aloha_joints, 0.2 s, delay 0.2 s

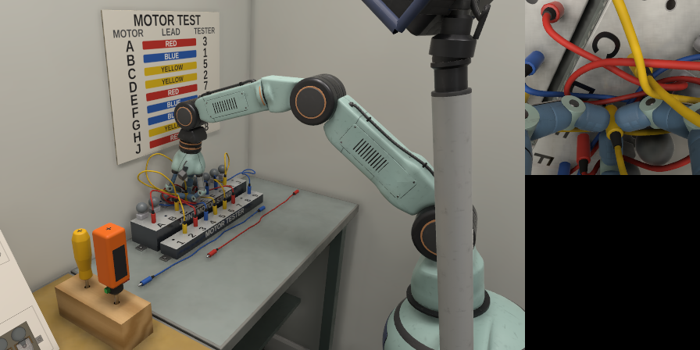R joints -4 35 62 -1 63 4, 633 47 81, 13 1 -99, 99 1 13, 7, tips 0 -11 132, 10 5 133, -11 5 132. Torso joints 136. Base. Camera -106 853 587, 48 -79 -37, -85 -53 3
[-0.075, 0.616, 1.090, -0.016, 1.102, 0.070, 0.05, 0.000, -0.011, 0.132, 0.010, 0.005, 0.133, -0.011, 0.005, 0.132, 0.136, 0.000, 0.000, 0.000]

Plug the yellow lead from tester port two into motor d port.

[-0.085, 0.586, 1.142, -0.045, 1.052, 0.096, 0.03, 0.000, 0.005, 0.120, -0.012, -0.007, 0.112, 0.011, -0.006, 0.112, 0.136, 0.000, 0.000, 0.000]
